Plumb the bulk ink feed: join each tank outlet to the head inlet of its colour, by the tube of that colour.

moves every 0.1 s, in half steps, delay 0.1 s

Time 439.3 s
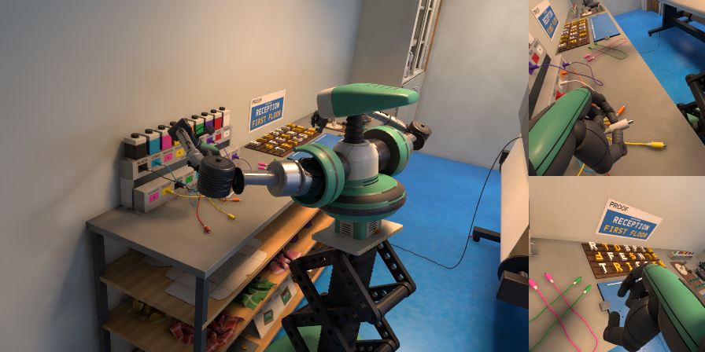C523 R572633719475596510468483593013t517527606i517567607m506543574r490540566l479539560e672618675 L473648604537591484459500409001t518463606i518440608m506454562r490456556l478458550e477613514

B517442500
B519438500
B520435499
B521432499
B521432499
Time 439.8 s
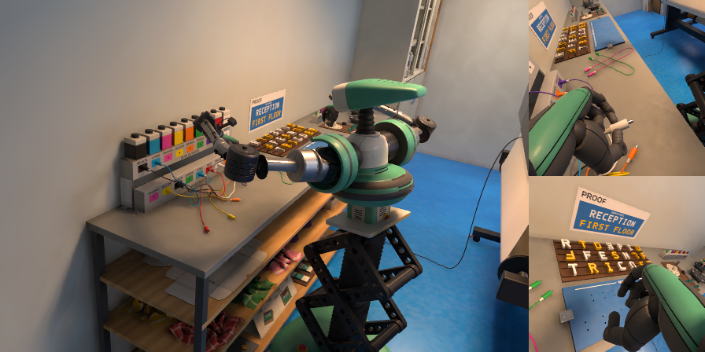C523 R589633749475596510468483593013t517527606i517567607m506543574r490540566l479539560e688618704 L489648634537592484459500409001t518463606i518440608m506454562r490456556l478458550e493613543

B521433500
B520434500
B519437499
B517442499
B516448500
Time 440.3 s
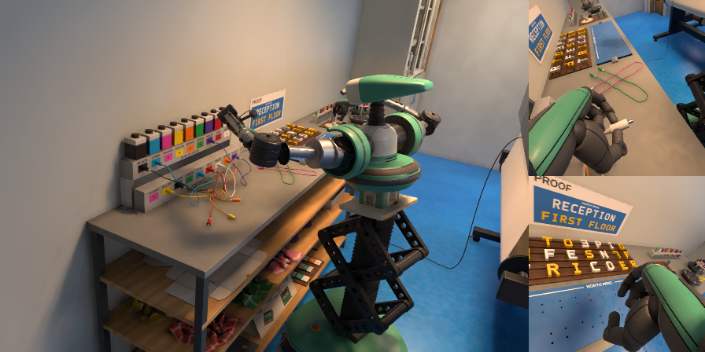C523 R607634781475596509469483593013t517527606i517567607m506543574r490540566l479539560e706618736 L508648666537592484459500409001t518463606i518440608m506454562r490456556l478458550e511613575

B514454500
B512461500
B509469499
B507477500
B504486500
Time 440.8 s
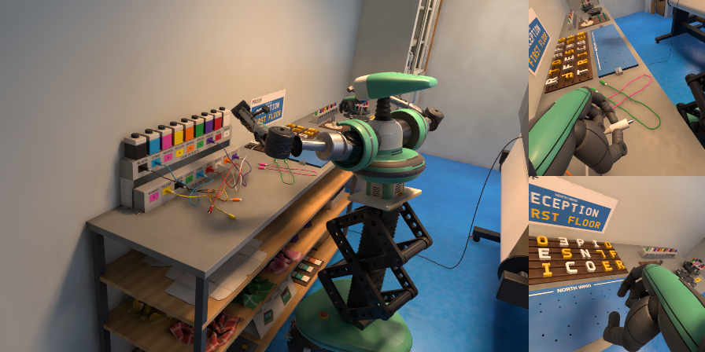C523 R619634801475596509469483593013t517527606i517567607m506543574r490540566l479539560e718618756 L519648686537592483459500409001t518463606i518440608m506454562r490456556l478458550e523613596

hold
hold
hold
hold
hold
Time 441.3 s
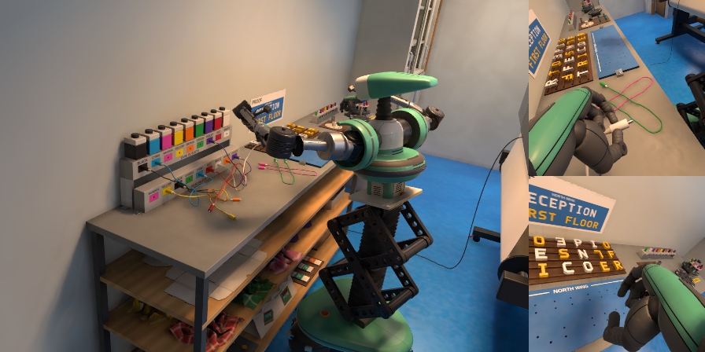C523 R619633801475596510468483593013t517527606i517567607m506543574r490540566l479539560e720618760 L519648687537592484459500409001t518463606i518440608m506454562r490456556l478458550e525613599

L499498506500492500500
L493500505500480500500
L487500509500464500500
L481500515500448500500
L478500520502440501500
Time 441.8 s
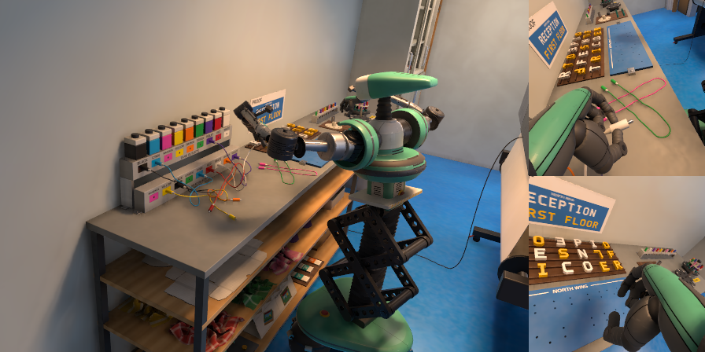C523 R619633802475596509468483593013t517527606i517567607m506543574r490540566l479539560e720618760 L518648689539591491477500403001t518463606i518440608m506454562r490456556l478458550e526614597

L478500520501436503500t501487492i503514492l500500501
L480500521501434503500t501484490i503517490
L480502521500434500500t502481487i504519487
L480502521500434500500t503479485i504521485
L480502521500434500500t503477483i504523483
